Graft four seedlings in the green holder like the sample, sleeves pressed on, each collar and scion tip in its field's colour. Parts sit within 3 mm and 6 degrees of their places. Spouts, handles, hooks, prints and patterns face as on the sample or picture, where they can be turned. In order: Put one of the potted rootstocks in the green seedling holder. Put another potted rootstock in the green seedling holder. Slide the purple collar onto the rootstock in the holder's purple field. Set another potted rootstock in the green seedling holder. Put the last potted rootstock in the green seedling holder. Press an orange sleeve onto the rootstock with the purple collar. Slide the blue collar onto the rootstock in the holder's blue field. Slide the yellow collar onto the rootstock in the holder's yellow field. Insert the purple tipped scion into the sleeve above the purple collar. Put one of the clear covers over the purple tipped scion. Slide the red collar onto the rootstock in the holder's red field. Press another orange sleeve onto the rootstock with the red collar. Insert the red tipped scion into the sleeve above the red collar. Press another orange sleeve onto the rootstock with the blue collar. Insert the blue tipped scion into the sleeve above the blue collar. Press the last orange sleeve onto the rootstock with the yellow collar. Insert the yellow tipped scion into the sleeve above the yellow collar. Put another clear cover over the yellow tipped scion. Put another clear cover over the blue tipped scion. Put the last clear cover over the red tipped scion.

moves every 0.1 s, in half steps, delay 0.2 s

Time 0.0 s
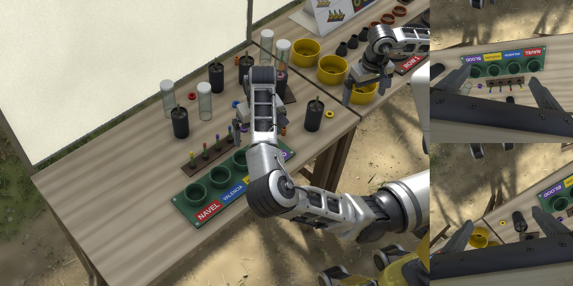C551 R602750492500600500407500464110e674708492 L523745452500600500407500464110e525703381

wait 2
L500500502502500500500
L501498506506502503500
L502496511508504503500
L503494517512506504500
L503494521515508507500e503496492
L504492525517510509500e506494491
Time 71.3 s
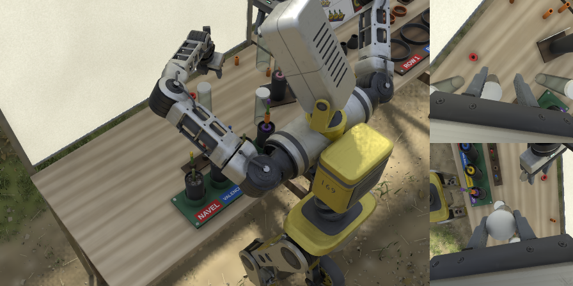C551 R531724529480596479428500569045e609697551 L487777549512593535595499469050e468713460

R506480402498476500500e479476482 L441578551493472503500
R506488404498478500500 L446582544493472503500
R506498414500482500500 L458582532496476501500
R506504428500486500500 L473578518498480502500
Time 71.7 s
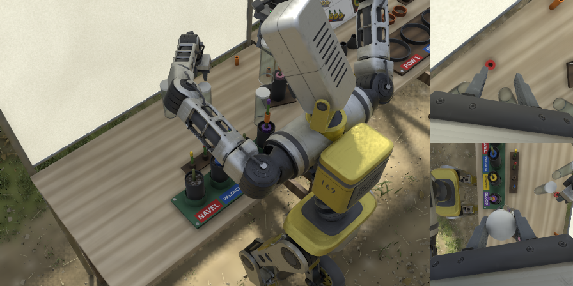C551 R532720508484596476417500555045e604691547 L474793560503595530600499490050e476727472

R504508448498490500500 L485562506500486500500
R503506468 L494540501502490500500
R501504484 L498518500
R501502494500498502500
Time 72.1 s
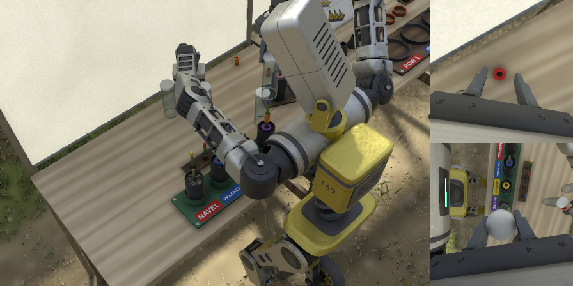C551 R533721496486596474413500549045e601689545 L470806562500595530600499502050e480736476

R500500500 L500500500
R500500502500500500500
R500502502 L500502500
R500514500 L500512500
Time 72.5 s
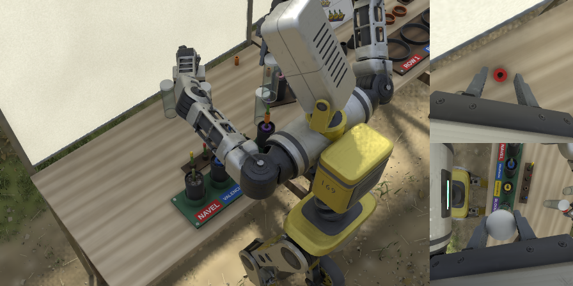C551 R533721495486595474412500548045e601689545 L470807562499595530600500502050e479736476

R500528500 L502522500
R500550502e506512511 L502526502
R502568502e506516515 L500524500
R502584500e501524518 L502518500
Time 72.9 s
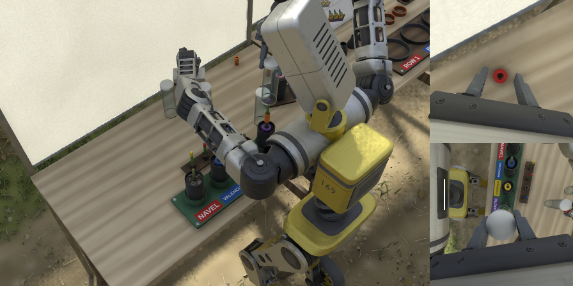C551 R533727495486596474413500548045e601690546 L470811562499595530600500502050e480739476

R500594500e497528520 L500510500500500500474
R500588500e495526517
R500576500e494522513
R500556500 L500500500
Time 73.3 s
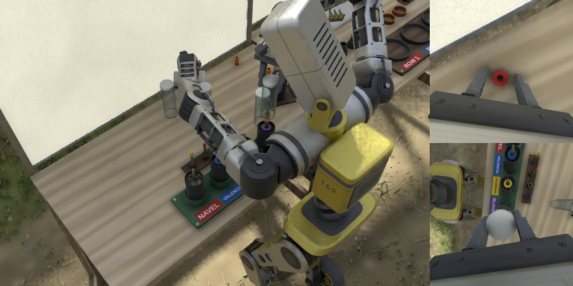C551 R534748495486596474412500548045e601696550 L470813562500595530600500502050e481741477

R500538500
R500526500
R500518500
R500516500
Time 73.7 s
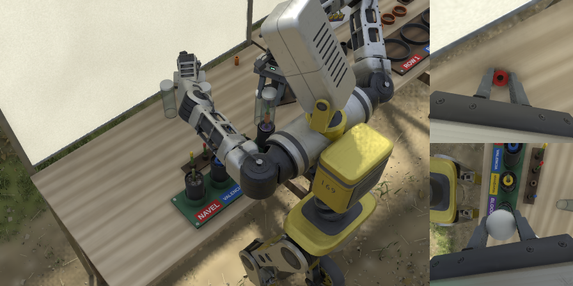C551 R533756495486596474413500548045e600699552 L470813562500595530600500502029e481741477

R500514500
hold
hold
hold
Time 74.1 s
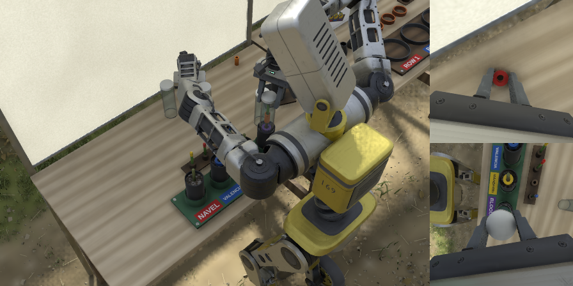C551 R534758495486596474412500548046e599700553 L470813562500595530600500502029e481741477

R500500502500500500518 L500490500
L500480500
R500500500 L500464500500504500500
R500498500 L500448498500508500500
R500486500 L499432494498514500500
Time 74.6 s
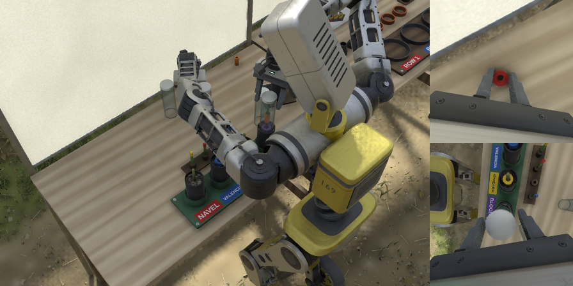C551 R534758496486596474413500548064e599700553 L470809562500595530600500501029e480738476

R500472500 L498422489498520500500
R500462500 L495418479500524500500
R500458502 L495418469500526500500
R498464514500504500500 L491424456500528500500
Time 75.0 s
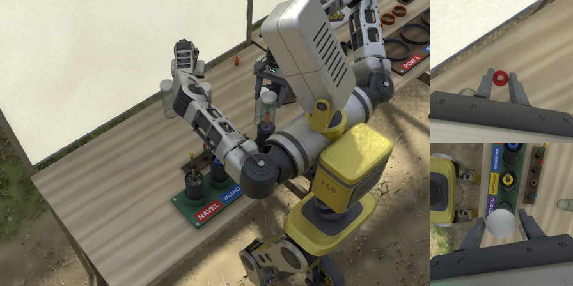C551 R534754496486596474413500548064e600698552 L470795560503596529599500490029e475728472

R495472532498508502500 L493434444500528500500e456450446
R489478557495512503500 L495446432500528498500e454452436
R485482579496516501500 L496456424498530498500
R481490594496522501500e533518509 L497468418498528500500
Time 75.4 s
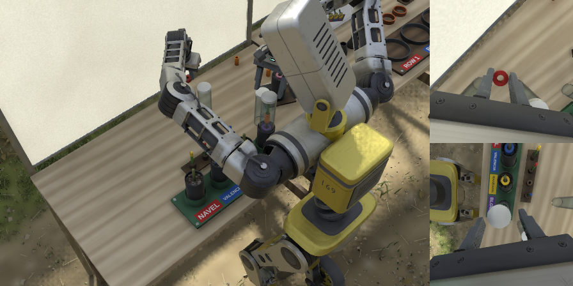C551 R533747500484595474414500552064e604699553 L468780550508595529595501470029e466717460

R477500602495524503500 L500476415498528500500
R477512604497526506500 L504482412498526500500
R475526601497526506494 L504486412498526500500
R474536597495528505500 L507490410500526500500
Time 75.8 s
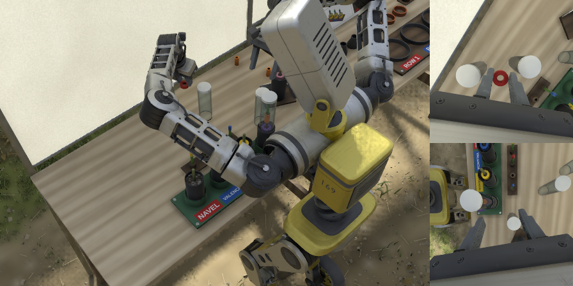C551 R528746523476593473425500567064e610704555 L468772530515596526586500448029e457712444

R474546595495528505492e507524509 L509492410500526498500
R475554591497526506500e505524509 L509494410498526498500
R476558587497526506492 L511496411498526500500
R476564585497526506500 L513496411498524500500
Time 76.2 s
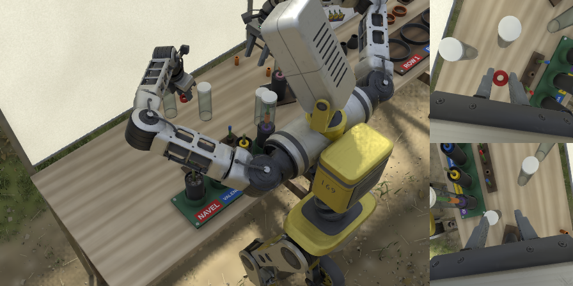C551 R523754542469592475439501579049e612711558 L470770513519595523576501435029e452712426

R478568584497526506496 L513496411498524500500e494506424
R481570580499526508500 L513496411498526500500e498508425
R481570580499524508500 L513498411498528500500e502512425
R482570582499524508500 L515498409498526500500
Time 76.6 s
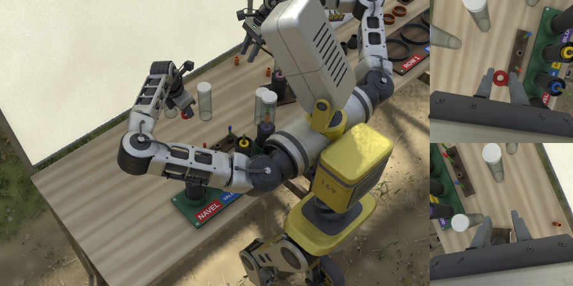C551 R518768560461590479455501589037e611718560 L473769494523595519562501422029e451714410

R483570580497524508500 L515496411498526500500
R485568581499524508500 L515494411498528500500
R486566583499524508500 L515496411498528500500
R488564587499526508500 L513498411498526500500
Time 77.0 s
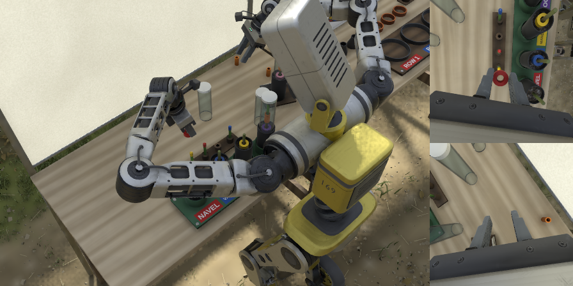C551 R514783577453587485471501596037e607727562 L476768474526596514545501411029e452719393

R490560587501526508500 L512500415498526498500
R491552580501522506500 L510504427498522498500
R493544570501518506500 L508506440498518500500
R496532552501514504500 L505506458500512500500
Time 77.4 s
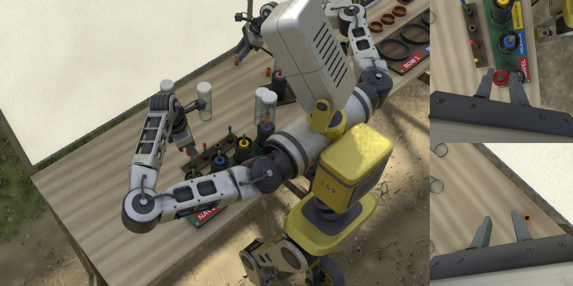C551 R512797596446584494489500599037e601736562 L479768456529595508527500404029e457727379

R497522532499510504500 L502504474500506500500
R498510514 L500502486
hold
hold
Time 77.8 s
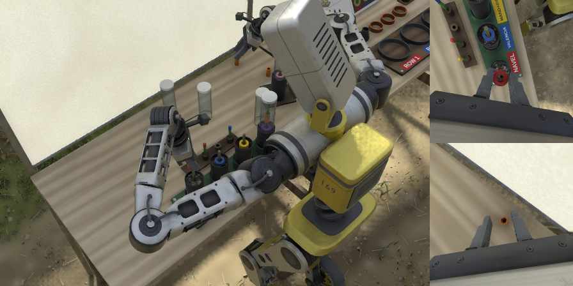C551 R511804606444583499498500600037e597741562 L480769448529596506519500402029e460731374

hold
R498516498 L500508502
R496532497 L502514502
R496536497 L502520500
R498530500 L500526500
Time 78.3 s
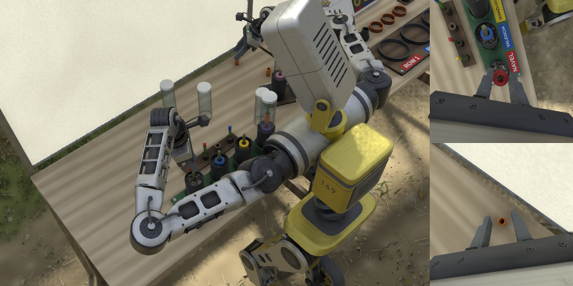C551 R511806605444583499498500600037e596743562 L480770448529596506520500402029e460731374

R500522498 L500536500
R502514500500500500463 L500544500
R500506500 L500544500
R500502500 L500540500
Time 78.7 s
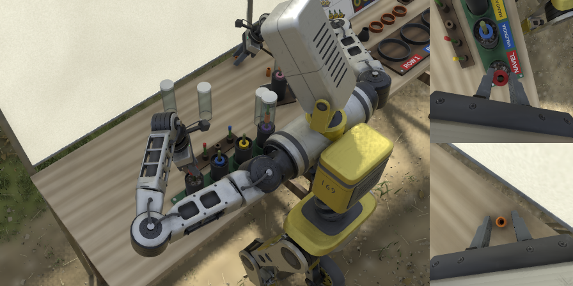C551 R511812605443582499498500600037e595746561 L480777448529596506519500402029e460733373

L500528500
L500516500
L500506500
L500502500
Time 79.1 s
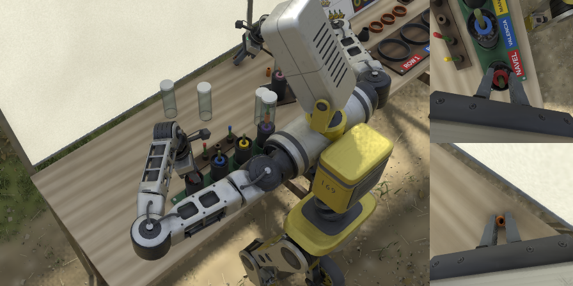C551 R511812605443582499498500600015e595746561 L480784448529595506520500402029e460734372

hold
hold
R500488500 L500500500500500500510
R500474498
R498460488500496500500
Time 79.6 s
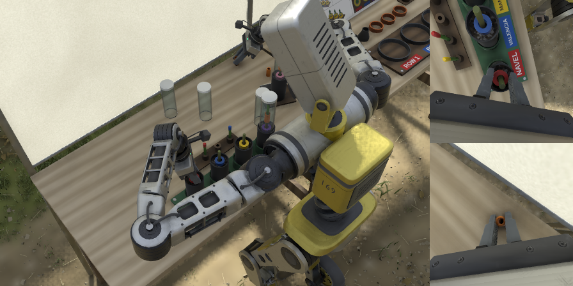C551 R511812605443582499498500600015e595745561 L480785448529596506520500402034e460734372

R495456471500492500500e520462503 L500498500
R490444448500488500500 L500488500
R489436429500486500500 L500474500
R490434415500484500500 L500458500
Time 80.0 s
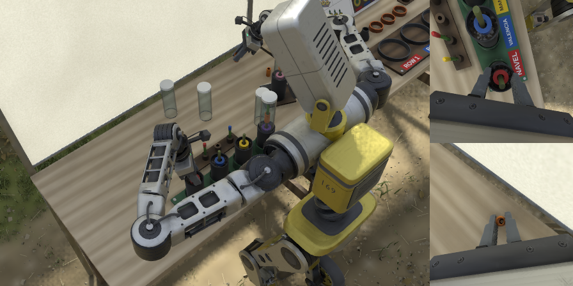C551 R510802599443582496493500600015e599738562 L480784448529595506520500402039e460734372

R491438407500484498500 L500448500
R490442403498484500500 L501450504500500498500
R488446401498484500500 L502458512501500494500e493478515
R490450399500484500500 L507464534502502490500e485464532
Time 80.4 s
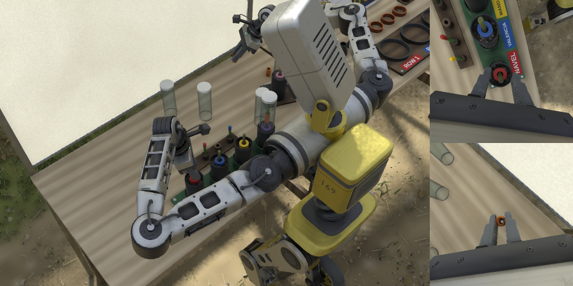C551 R508789582444583491483499599015e605729562 L480775448529596506520500402039e460732373

R490454397500486500500 L509470556503500484497e476462547
R490460397498486500500 L512486573503500480500e473462565
R489462395498486500500 L513504583504500478500e472470570
R489466393500486500500 L512528585506500477495e474486571
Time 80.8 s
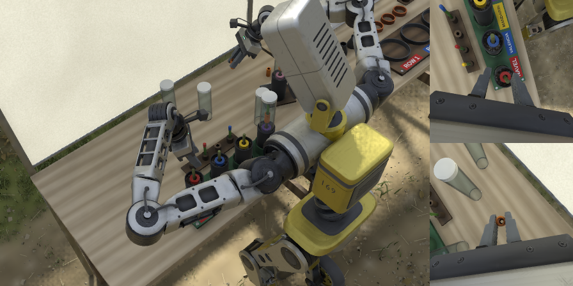C551 R506779561446583485473499596015e606721561 L481768457538592507519500402035e455724383

R489468391500488500500 L511548583506500475500e476502571
R487474391498488500500 L510566575506500477500e480510572
R487478391498488500500 L509572566506498477500
R487480391500488500500 L507568554506498479500
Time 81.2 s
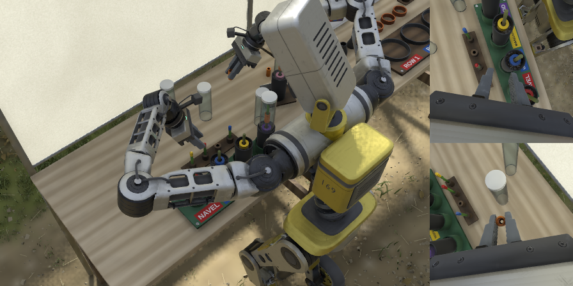C551 R504772537447583480464500593015e602714559 L484775474553584509519499402031e450723399

R486482388500488500500 L507560544505500483500
R484486388500490500500 L505544531504500487500
R484488390500490500500e438460470 L503528521503498492500
R482490390500490500500e433462465 L500514510503498496500
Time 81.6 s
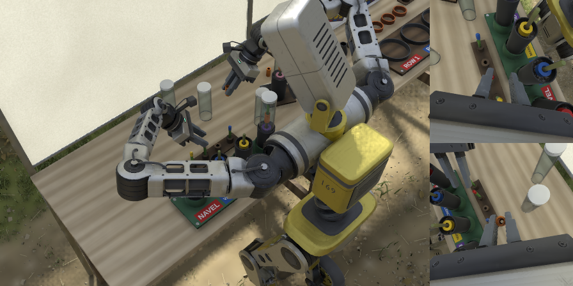C551 R501768513450583475456500590015e591707555 L486788486565575512519499402031e448729410

R478494389498490502500e430468460
R475498391498488502500e425472451
R471498392500488500500e424478447
R467498393500490500500e421486440
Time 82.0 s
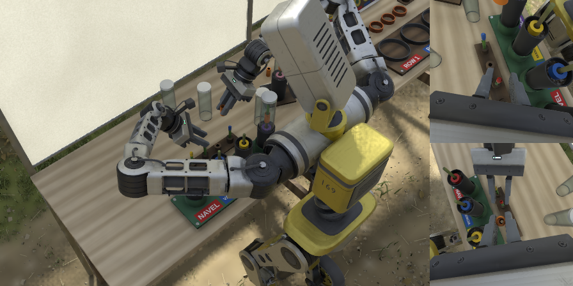C551 R497766490451583472449500586015e576699546 L486791488567573513520500402031e447730411

R462502397500490500500e423492437
R454502399500488502500
R449504403500488502500
R449506413498488500500
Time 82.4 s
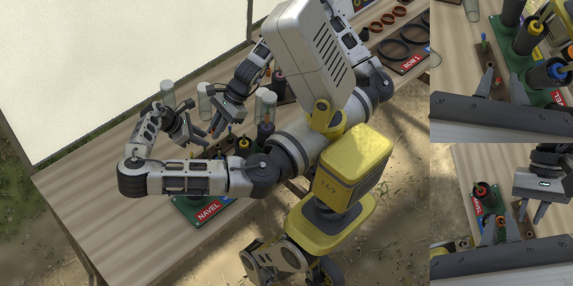C551 R488766464454583467441500581015e559698532 L486791487567573513520500402031e448730411

R453506427498488500500
R464504449500492502500
R477502468500496502500
R488502486500498500500
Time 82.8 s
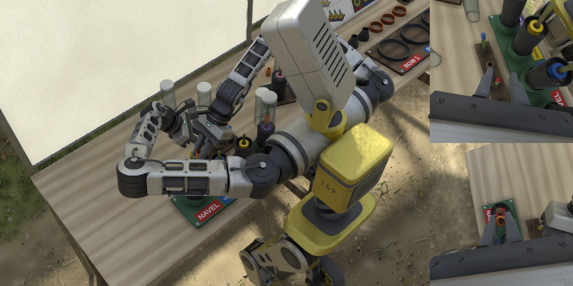C551 R479768449457583463435500576015e547703521 L486791487567573513520500402031e448730411

R496502497500498500500
hold
hold
R500500500
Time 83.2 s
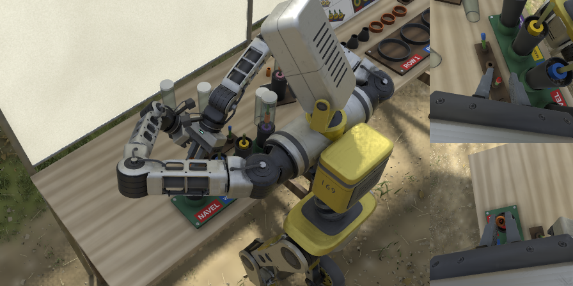C551 R477768446458583463434500575015e546704519 L486791487567573513520500402031e448730411

hold
R498498498495500507500
R496496497490500513500
R498498500485500516500
R498498498485500516500
